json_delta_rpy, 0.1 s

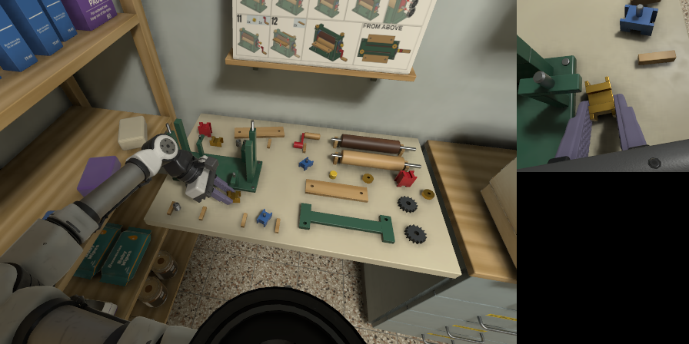R 635 172 17, 9 -63 -77, -99 -14 0, 25. Base. Head 10 50. Camera 246 14 605, 64 12 -76, 18 -98 0

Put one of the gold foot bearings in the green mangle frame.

{"arm": {"position": {"x": -1.5, "y": 3.0, "z": 12.9}, "grip": 0.00}}
